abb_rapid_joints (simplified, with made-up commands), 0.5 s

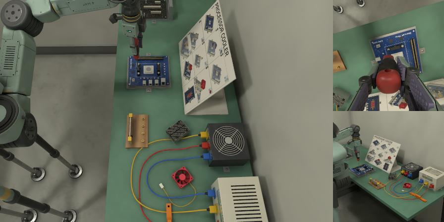R joints -93 112 80 88 -112 -99 16, 600 370 999, 1 0 -100, 27 96 0, 31. Torso joints 610. Camera 668 -338 1745, 5 48 -87, 100 -4 3
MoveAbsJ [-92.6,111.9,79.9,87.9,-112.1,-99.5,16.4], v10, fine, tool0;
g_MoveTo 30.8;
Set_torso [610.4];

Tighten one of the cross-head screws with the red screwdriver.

MoveAbsJ [-92.9,111.5,80.6,89.0,-111.4,-98.4,-16.7], v20, fine, tool0;
g_MoveTo 22.5;
Set_torso [611.2];
